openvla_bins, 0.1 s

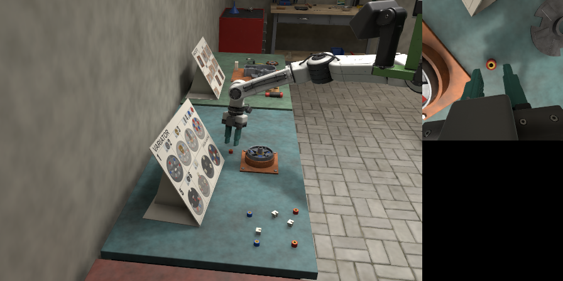R 87 5 1635, -11 95 30, -85 -25 47, 32. Base. Camera 799, 1 -89 -46

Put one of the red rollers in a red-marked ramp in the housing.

128 130 128 128 128 128 87 128 128 128
